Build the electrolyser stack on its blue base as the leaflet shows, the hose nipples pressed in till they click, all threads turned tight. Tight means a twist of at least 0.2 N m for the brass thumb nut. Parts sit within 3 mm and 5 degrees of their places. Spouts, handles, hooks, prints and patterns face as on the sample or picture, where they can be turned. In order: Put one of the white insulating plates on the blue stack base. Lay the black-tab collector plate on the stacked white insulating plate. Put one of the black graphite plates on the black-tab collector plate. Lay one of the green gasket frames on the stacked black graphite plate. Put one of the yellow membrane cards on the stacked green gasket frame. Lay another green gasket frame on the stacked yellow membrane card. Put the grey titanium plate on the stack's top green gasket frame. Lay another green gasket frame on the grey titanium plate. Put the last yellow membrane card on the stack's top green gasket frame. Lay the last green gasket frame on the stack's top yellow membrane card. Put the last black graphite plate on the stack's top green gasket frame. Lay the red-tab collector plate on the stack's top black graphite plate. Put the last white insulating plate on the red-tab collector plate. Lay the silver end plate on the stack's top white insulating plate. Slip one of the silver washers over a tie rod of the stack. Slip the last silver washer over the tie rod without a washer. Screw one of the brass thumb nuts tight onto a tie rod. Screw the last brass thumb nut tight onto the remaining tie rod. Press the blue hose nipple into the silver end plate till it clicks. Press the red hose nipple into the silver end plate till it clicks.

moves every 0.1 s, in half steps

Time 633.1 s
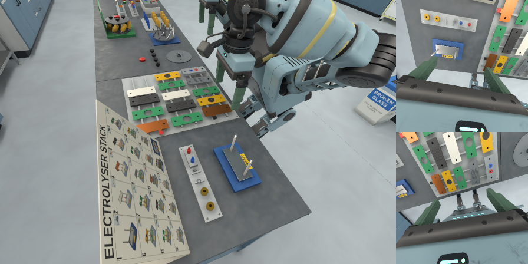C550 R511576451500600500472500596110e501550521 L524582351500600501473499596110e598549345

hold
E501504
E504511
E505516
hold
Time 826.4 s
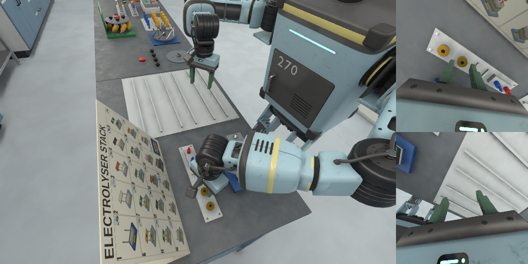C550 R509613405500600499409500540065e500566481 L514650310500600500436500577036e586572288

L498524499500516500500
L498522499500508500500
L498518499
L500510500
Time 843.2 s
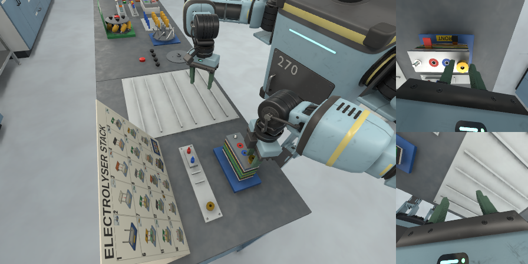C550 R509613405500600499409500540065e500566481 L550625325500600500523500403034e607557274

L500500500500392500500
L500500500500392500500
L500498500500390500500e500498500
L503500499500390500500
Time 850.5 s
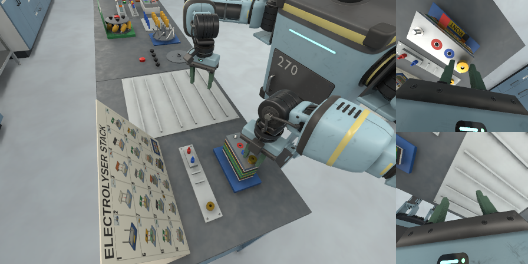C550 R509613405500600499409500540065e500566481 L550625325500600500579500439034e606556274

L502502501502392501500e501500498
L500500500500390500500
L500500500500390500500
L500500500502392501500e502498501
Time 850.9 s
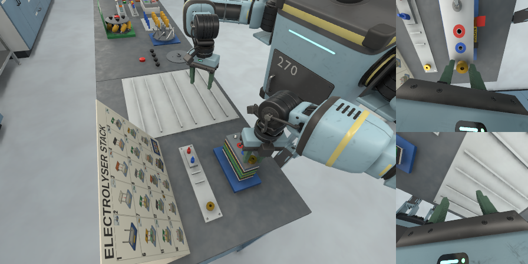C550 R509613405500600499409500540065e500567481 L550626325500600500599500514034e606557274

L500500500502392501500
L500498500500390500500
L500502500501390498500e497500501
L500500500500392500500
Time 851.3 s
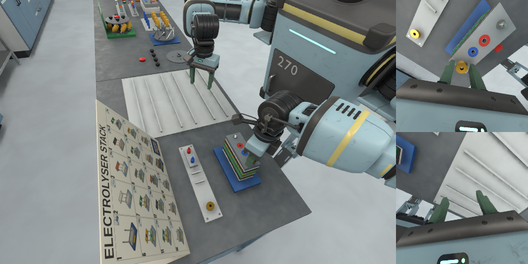C550 R509613405500600499409500540065e500567481 L550626325500600500558500581034e606556274

L500500500500392500500
L500500500502392501500e504498498
L500500500502390501500
L500500500500390500500
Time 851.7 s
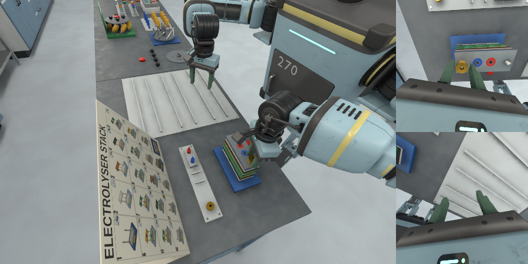C550 R509613405500600499409500540065e500567481 L550626325500600500482500598034e607556274

L500500500500392500500e500498500
L500500500500392500500
L500500500502390501500
L500500500502390501500e500498500
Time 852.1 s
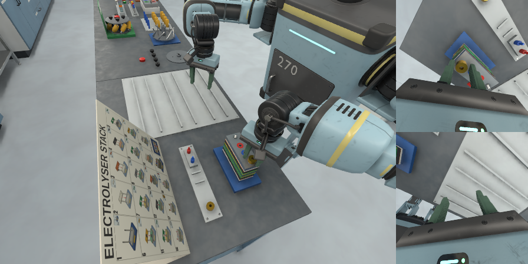C550 R509613405500600499409500540065e500567481 L550626325500600501417499555034e607557274

L500500500500392500500
L500500500500394500500
L500498500500402500500
L500500500500416500500e499496502
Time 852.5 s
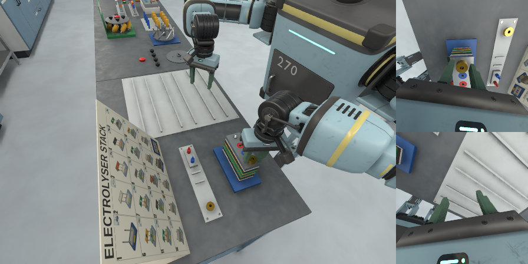C550 R509613405500600499409500540065e499567481 L550625325500600500401500484034e606557274

L500500500500448500500
hold
hold
hold
hold
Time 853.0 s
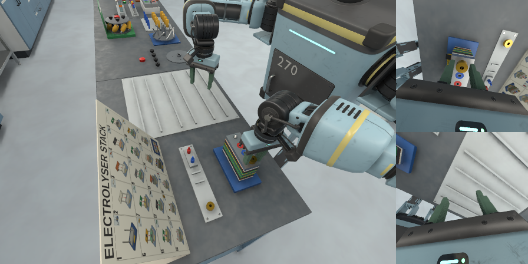C550 R509613405500600499409500540065e500567481 L550626325500600500405500469034e606556274

L500500500500500500485
hold
hold
hold
L500500500500506500500
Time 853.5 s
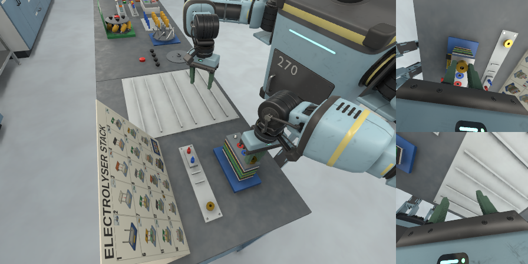C550 R509613405500600499409500540065e500567481 L550626325500600500405500469025e606556274

L500500500500534500493
L500500500500568500504
L500500500500592500500e501498498
L500500500500602500500
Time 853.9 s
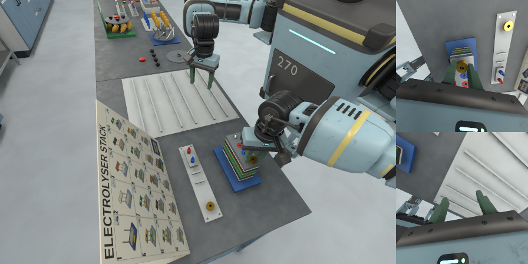C550 R509613405500600499409500540065e500567481 L550626325500600500401500512025e606556274

L500500500500606500500
L500500500500608500500e502498501
L500500500500610500500
L500500500500610500500
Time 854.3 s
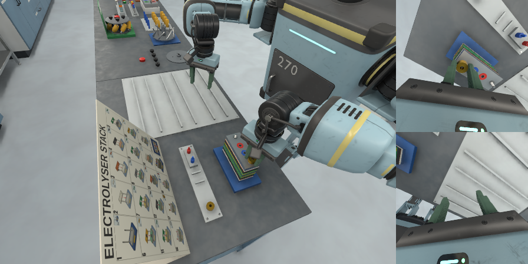C550 R509613405500600499409500540065e500566481 L550626325500600501439500579025e607556274

L500500500500610500500e501500498
L500500500500608500500
L500500500500608500500
L499500502498610499500e497498501
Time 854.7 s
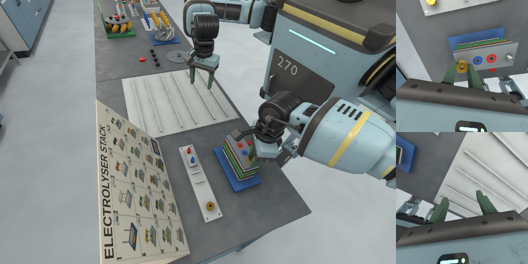C550 R509613405500600499409500540065e500567481 L550626325500600501514499599025e607557274

L499500502498610499500
L499500502500610500500
L499500502500608500500e500498500
L500500500500608500500
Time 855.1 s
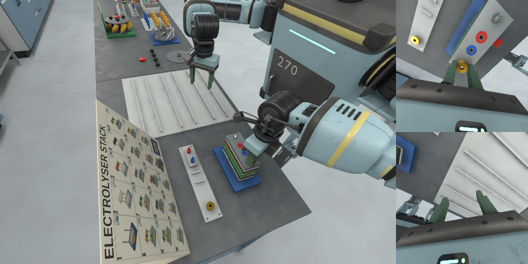C550 R509613405500600499409500540065e500567481 L550626325500600500581499558025e606556274

L500500500500610500500
L500500500500610500500e500498500
L500500500500608500500
L500500500500608500500
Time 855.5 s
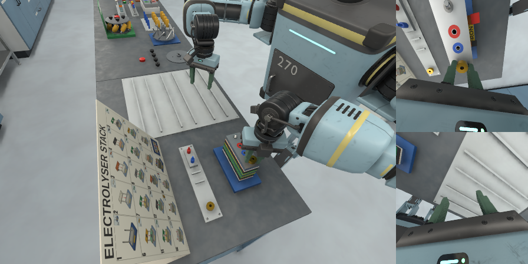C550 R509613405500600499409500540065e500567481 L550626325500600500598500482025e607556274

L500500500500610500500e500500500
L500500500500610500500
L500500500500608500500
L500500500500608500500e499498502
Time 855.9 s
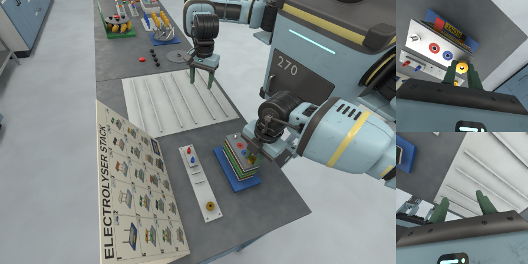C550 R509613405500600499409500540065e500567481 L550626325500600500555500417025e607557274

L500500500500610500500
L500500500499608502500
L500500500499598502500e500498500
L500500500498584499510
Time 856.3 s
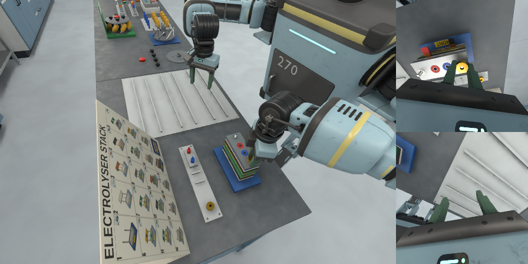C550 R509613405500600499409500540065e500567481 L550626325499600501482500402025e607557274

L500500500498550499509
L499500502500518500500
hold
L500500500500494500500
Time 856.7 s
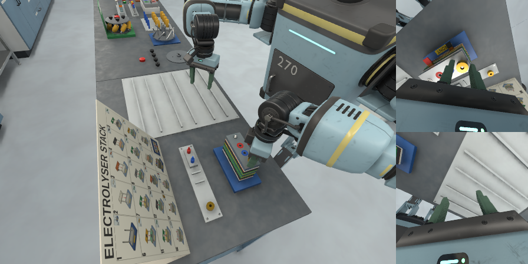C550 R509613405500600499409500540065e500567481 L550626325500600500460500408034e607557274

L500500500500466500500
L500500500500434500500
L501500498500408500500e500498500
L501500498500396500500
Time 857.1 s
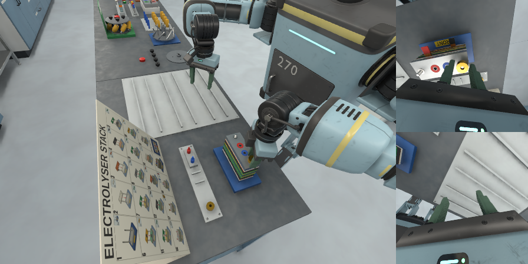C550 R509613405500600499409500540065e500567481 L550626325500600500502500400034e607557274

L500500500500392500500
L500500500500392500500e500498500
L500500500500392500500
L500500500500390500500
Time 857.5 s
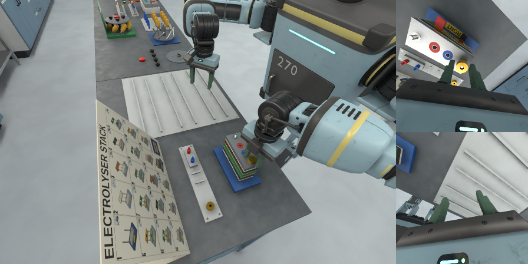C550 R509613405500600499409500540065e500567481 L550626325500600500573500431034e606557274

L500502500500390500500e500498500
L500500500502392501500
L500498500502392501500
L500500500500390500500e499498502
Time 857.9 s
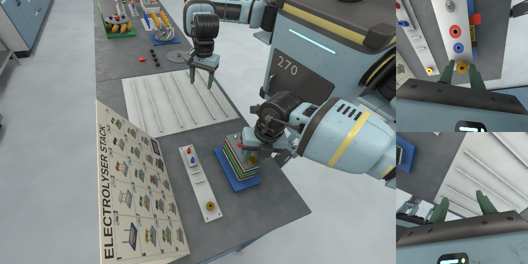C550 R509613405500600499409500540065e500567481 L550626325500600501600500505034e607557274

L500500500500390500500
L499500502500392500500
L500502500500392500500e497498501
L498500499500390500500
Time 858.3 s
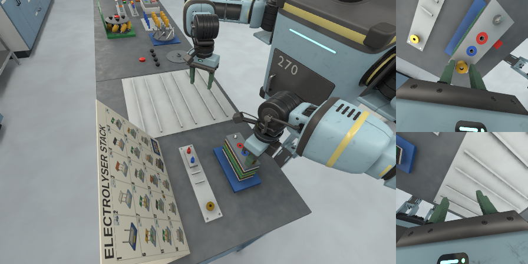C550 R509613405500600499409500540065e500566481 L550626325500600500566500575034e607557274

L500500500500390500500
L500500500502392501500e500498500
L500500500502392501500
L500500500500390500500
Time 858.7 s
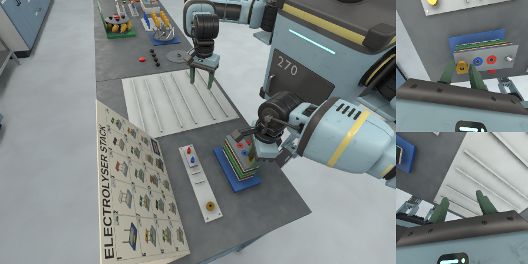C550 R509613405500600499409500540065e500567481 L550626325500600501492499600034e607556274

L500498500500390500500
L500500500500392500500e500496500
L500500500502392501500
L500500500502392501500
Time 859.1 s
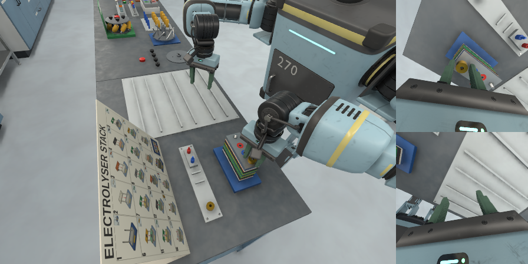C550 R509613405500600499409500540065e500567481 L550626325500600500423500563034e606556274

L500500500500390500500e500498500
L500500500500392500500
L500500500500402500500
L502502501502416501500e500498500
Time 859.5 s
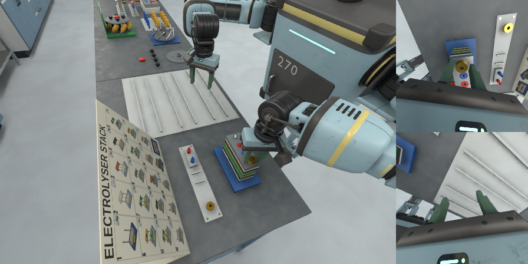C550 R509613405500600499409500540065e500567481 L550626325500600500400500491034e606557274

L500500500500450500500
L500498500500482500500
hold
L500500500
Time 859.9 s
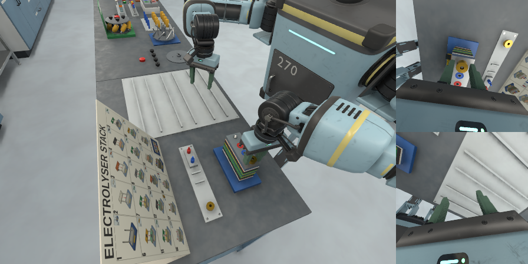C550 R509613405500600499409500540065e499567481 L550626325500600500405500469034e606556274

hold
hold
L500498500500500500484
hold
hold
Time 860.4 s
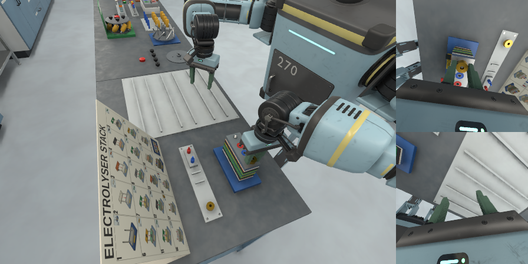C550 R509613405500600499409500540065e499567481 L550626325500600500405500469025e606556274

hold
L500498500500506500500
L500498500500534500504
L500498500500566500500
L500498500500590500500
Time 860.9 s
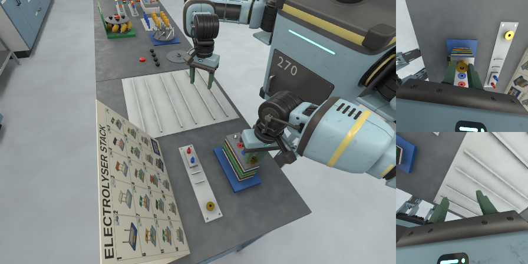C550 R509613405500600499409500540065e499567481 L550626325500600500400500493025e607556274

L500498500500600500500e499498502
L498498499500606500500
L498498499500608500500
L500500500500608500500e499498502
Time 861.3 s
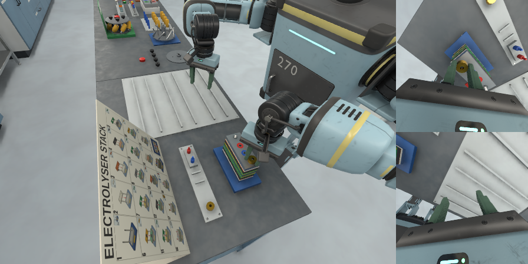C550 R509613405500600499409500540065e500567481 L550626325500600501423500564025e607557274

L499500502499606502500
L499500502499606502500
L499500502500608500500e497500501
L500500500500608500500
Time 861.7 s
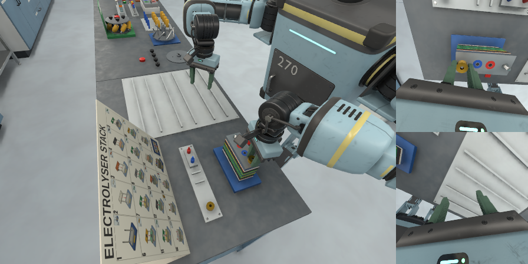C550 R510613405500600499409500540065e500567481 L550626325500600501491499600025e607556274

L500500500498608499500
L500500500498608499500e499498502
L499500502500608500500
L499500502500608500500
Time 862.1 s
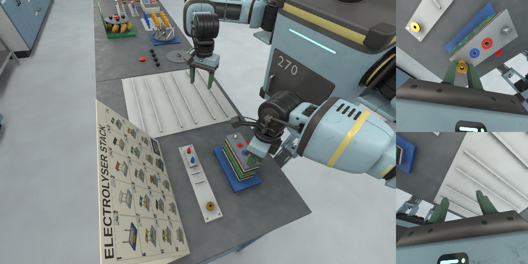C550 R509613405500600499409500540065e500566481 L550626325500600501564500577025e607557274

L500500500500608500500e498498499
L500500500500608500500
L500500500500608500500
L500500500500608500500e499498502
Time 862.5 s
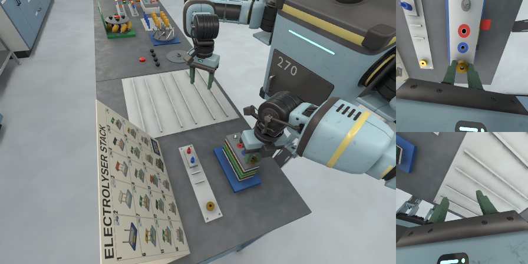C550 R509613405500600499409500540065e499567481 L550626325500600501600500509025e607557274

L500500500499608502500
L500500500497608501500
L500500500498606499500
L499500502500592500500e499496502
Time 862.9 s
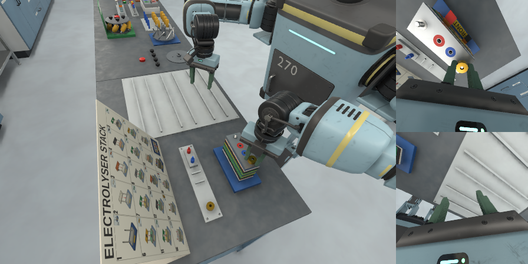C550 R509613405500600499409500540065e500567481 L550626325500600500577500436025e607557274

L500500500500578500500
L498500499500566500500
L500500500500558500500
L499500502500548500500
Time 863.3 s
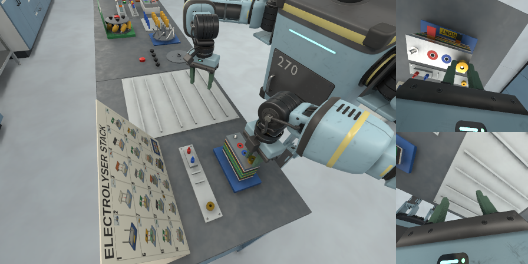C550 R509613405500600499409500540065e500567481 L550626325500600500537500407026e607557274

L500500500500538500500
L500500500500530500500
L500500500500526500500
L500500500500520500500
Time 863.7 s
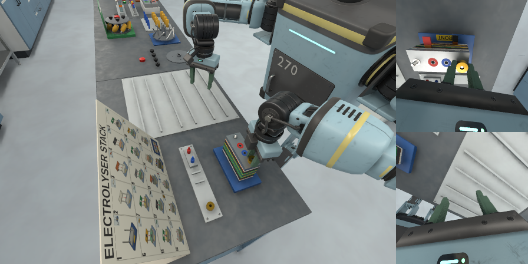C550 R509613405500600499409500540065e500567481 L550626325500600500515500401026e607557274

L500500500500514500500
hold
hold
L500500500500504500500
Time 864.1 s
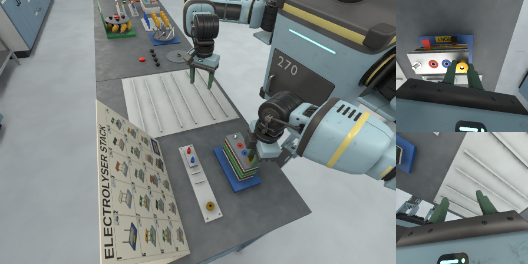C550 R509613405500600499409500540065e500567481 L550626325500600501509501400026e607557274

hold
hold
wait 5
L500500500500502500510
L500500500500502500508
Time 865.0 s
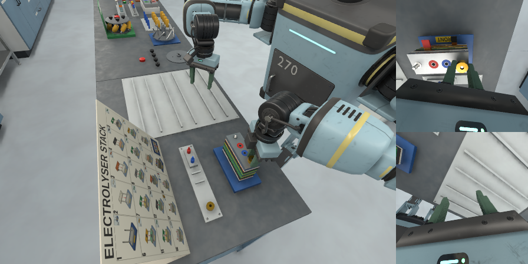C550 R509613405500600499409500540065e500567481 L550626325500600501509501400030e607557274

hold
hold
L500496500
L500480500e499482502
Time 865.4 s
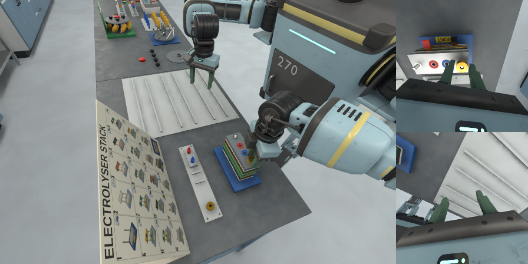C550 R509613405500600499409500540065e500567481 L550625325500600501508501400034e607557274

L496466495500494500500
L479464481500476500500
L464472467500454500500
L459484462500436500500
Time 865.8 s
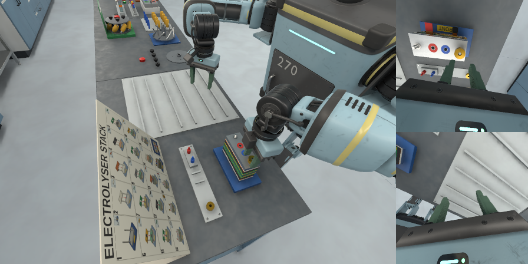C550 R509613405500600499409500540065e500567481 L545618320500600500531500405034e607553274

L463496465500424500500
L465500466500420500500e490496506
L465500466500420500500e489494507
L462500466500420500500e486496508
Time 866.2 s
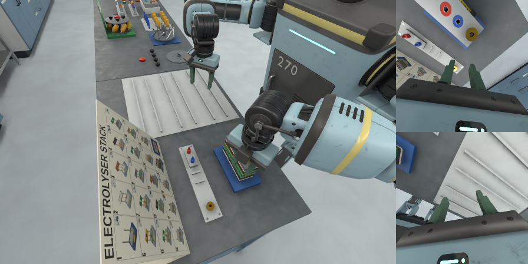C550 R509613405500600499409500540065e500567481 L537618313500600500579500438034e605553275

L464506467500420500500e484502507
L466512467500420500500e484504507
L466514467500420500500e483506509
L467520469500420500500e483510509
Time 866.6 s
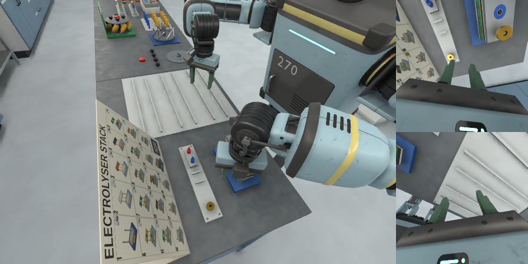C550 R509613405500600499409500540065e500567481 L529621305500600501600500493034e601554277

L469530473500420500500e481514510
L475536476500420500500e483516509
L478536478499420502500e486516508
L482544483500420500500e486520508
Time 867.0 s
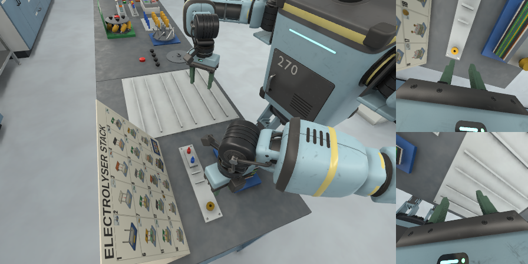C550 R509613405500600499409500540065e500566481 L524628300500600500586500550034e597557279

L485548486500420500500e484522507
L487548490500420500500
L491546492500424500500
L492546493500440500500
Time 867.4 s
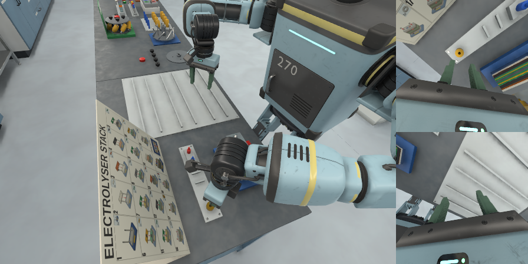C550 R509613405500600499409500540065e500567481 L522639298500600501546499589034e594562280

L494544494500458500500
L496536495500478500500
L495526497499492502500
L498518499
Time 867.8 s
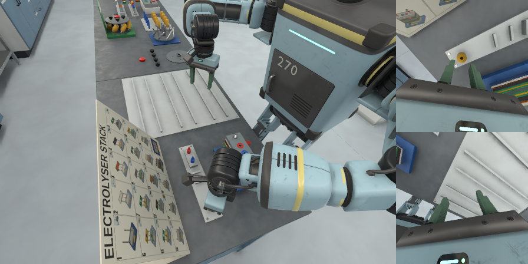C550 R509613405500600499409500540065e500567481 L521646297500600500532500595034e593567282

L498512499
L499506497
hold
L500500500
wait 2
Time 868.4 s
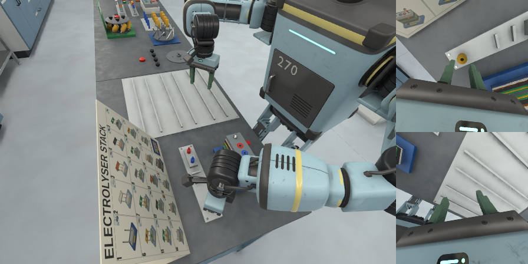C550 R509613405500600499409500540065e500567481 L521647297500600500533500595034e593568282

L500502500500502500500
L497510501500506500500
L493518500500512500500e489504507
L492526502500514500500
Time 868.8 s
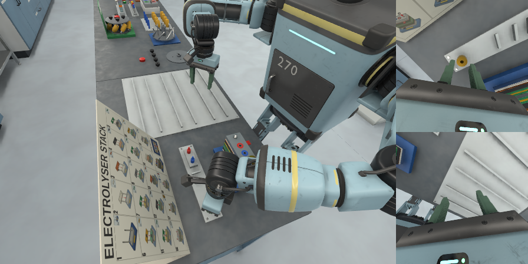C550 R509613405500600499409500540065e500567481 L520650297500600500538500592034e592568283

L495530501500512500500
L497528501
L498518499500502500500
L500508500
